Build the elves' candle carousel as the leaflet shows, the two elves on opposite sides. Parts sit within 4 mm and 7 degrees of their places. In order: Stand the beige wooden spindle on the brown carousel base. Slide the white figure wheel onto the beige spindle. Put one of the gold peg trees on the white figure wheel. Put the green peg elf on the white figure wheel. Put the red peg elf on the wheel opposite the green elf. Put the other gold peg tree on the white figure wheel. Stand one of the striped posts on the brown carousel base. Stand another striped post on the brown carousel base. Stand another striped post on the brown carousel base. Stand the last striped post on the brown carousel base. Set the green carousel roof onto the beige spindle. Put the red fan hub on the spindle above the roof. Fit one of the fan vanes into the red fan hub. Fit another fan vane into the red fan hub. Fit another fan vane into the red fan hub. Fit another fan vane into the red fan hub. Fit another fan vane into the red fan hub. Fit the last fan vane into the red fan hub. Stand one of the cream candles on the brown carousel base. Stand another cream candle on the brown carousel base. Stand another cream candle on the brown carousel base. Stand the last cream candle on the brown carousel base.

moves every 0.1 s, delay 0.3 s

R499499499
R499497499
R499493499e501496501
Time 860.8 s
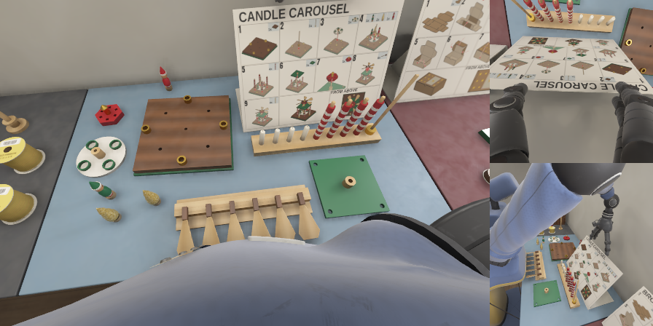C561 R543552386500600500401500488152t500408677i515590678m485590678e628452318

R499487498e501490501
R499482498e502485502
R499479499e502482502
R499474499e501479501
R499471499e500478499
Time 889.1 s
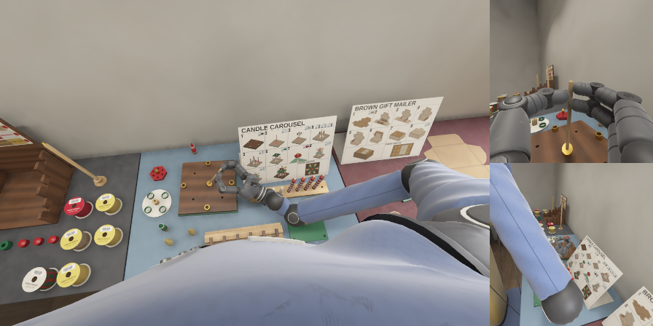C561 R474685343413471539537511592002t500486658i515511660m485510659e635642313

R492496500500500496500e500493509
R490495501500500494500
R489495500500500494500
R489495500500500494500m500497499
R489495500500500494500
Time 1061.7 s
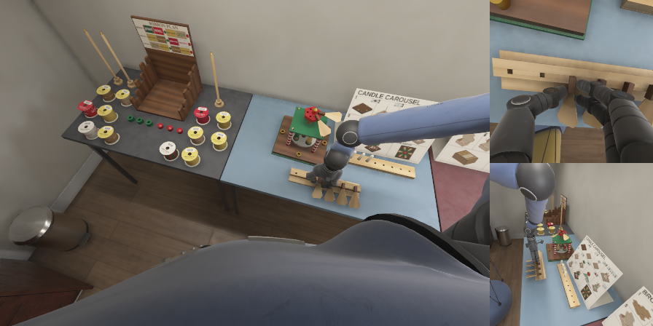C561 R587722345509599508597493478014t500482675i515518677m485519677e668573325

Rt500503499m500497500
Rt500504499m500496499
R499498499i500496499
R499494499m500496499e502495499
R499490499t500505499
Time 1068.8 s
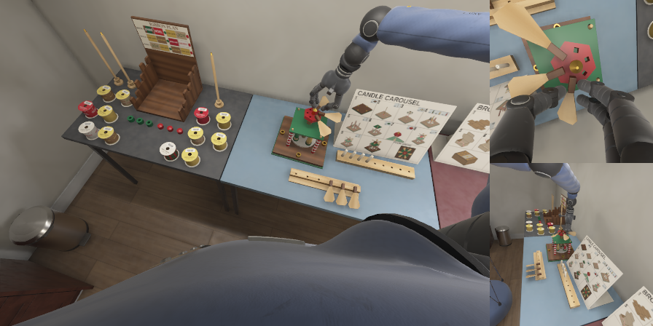C561 R586674419486599507421485559020t500479676i515521678m485521678e663556333

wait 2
R499489499
R499480498501499500500
R501472490502492499500
R505471480502483497500t500497500i500503500m500504500
R508475470503475496500
R510483463503469495500m500503500
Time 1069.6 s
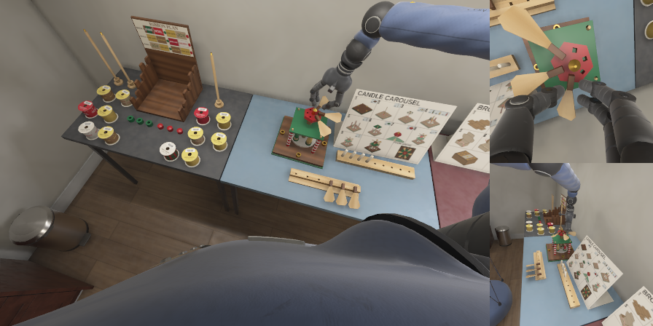C561 R586671419486599507421484559023t500477677i515522678m485522678e664554332

R510492462503467495500
R508499464503467496500e515495479
R507504466503467496500e514496481
R507506468503467495500
R506509469502467495500
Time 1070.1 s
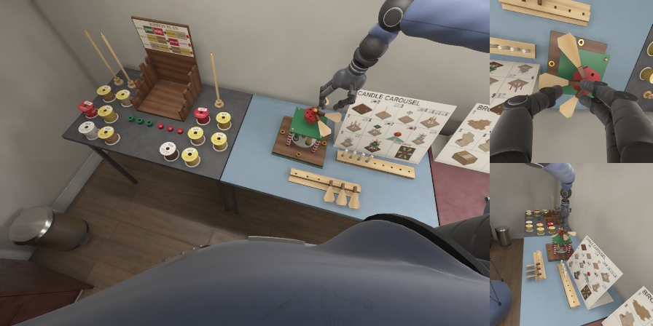C561 R591660404489599507402488514029t500474677i515525678m485525678e672550322

R505511470502467495500
R504512472502467495500
R505513474502467495500
R504514476502467496500e506501489
R503515476501467496500
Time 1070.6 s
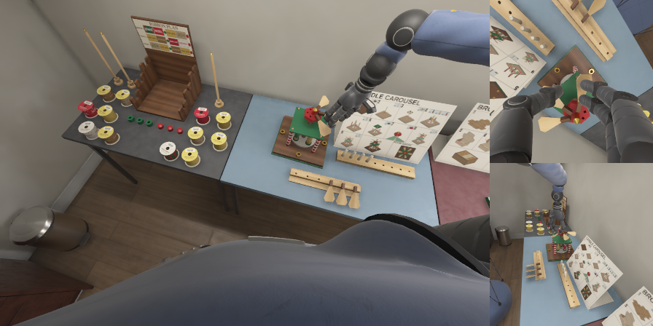C561 R595664387493599507412497453029t500474677i515525678m485525678e678549312

R503515476502467495500
R503516476501467495500
R502517477501467495500
R501518478501467495500
R502519479500468495500
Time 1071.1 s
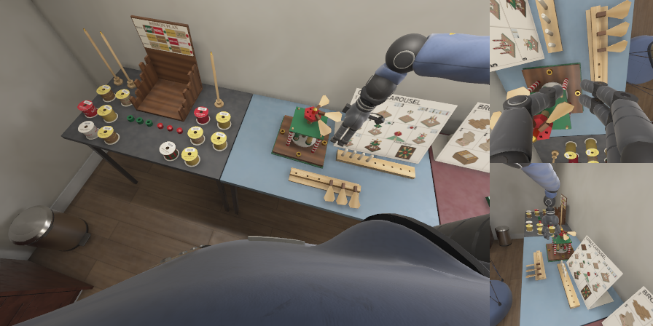C561 R597672374497600508457506410029t500474677i515525678m485525678e681550307

R502520479500467495500e502504496
R501521478500467495500e501504497
R501521479500467495500e503505496
R502523478499467495500
R501525478499467496500
